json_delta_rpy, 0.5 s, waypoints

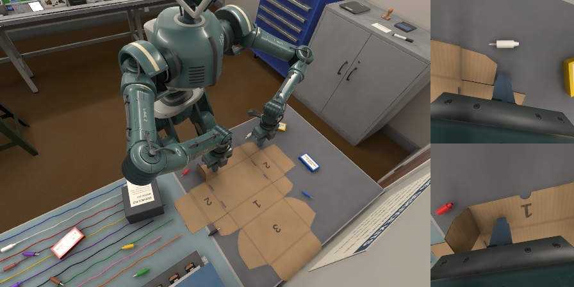R 318 -136 17, 0 -1 -100, 22 97 -1, 0. L 374 109 14, 1 0 -100, 23 97 0, 0. Base. Camera 588 -535 813, -35 49 -79, 74 67 9

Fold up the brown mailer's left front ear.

{"right": {"position": {"x": -0.2, "y": -0.3, "z": -9.6}, "rotation": {"roll": 0.2, "pitch": -0.2, "yaw": 0.0}}, "left": {"position": {"x": -0.8, "y": -5.5, "z": -4.0}, "rotation": {"roll": 0.1, "pitch": 0.0, "yaw": 0.0}}, "base": {"forward": 0.0, "left": 0.2, "turn_left": 0.0}}
